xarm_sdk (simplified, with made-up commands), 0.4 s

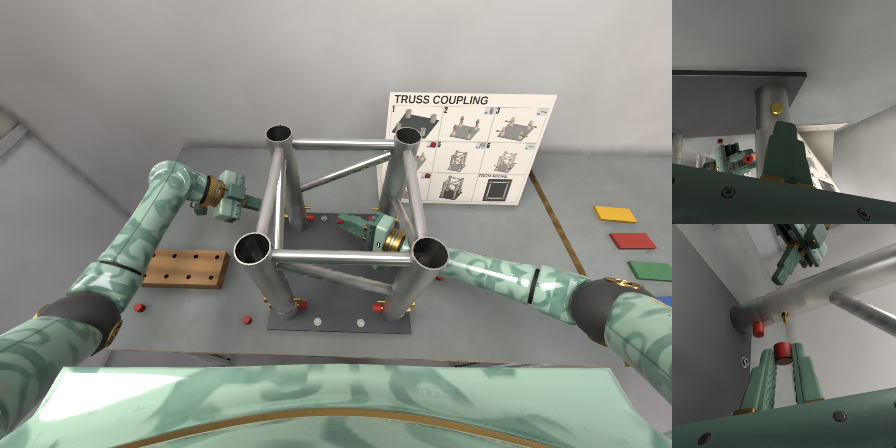R 476 -19 97, 51 85 -10, 17 1 99, 17. L 521 183 93, 18 -72 -67, 96 -1 27, 0. Base. Head 0 57. Camera 118 0 635, 54 0 -84, 0 -100 0
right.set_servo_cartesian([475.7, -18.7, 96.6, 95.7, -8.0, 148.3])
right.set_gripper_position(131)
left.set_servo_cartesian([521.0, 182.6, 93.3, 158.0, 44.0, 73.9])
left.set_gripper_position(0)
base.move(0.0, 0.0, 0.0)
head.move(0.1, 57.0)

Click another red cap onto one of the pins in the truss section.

right.set_servo_cartesian([504.3, 23.5, 93.0, 96.1, -7.7, 144.2])
right.set_gripper_position(0)
left.set_servo_cartesian([521.1, 182.6, 93.2, 158.0, 44.0, 73.9])
left.set_gripper_position(3)
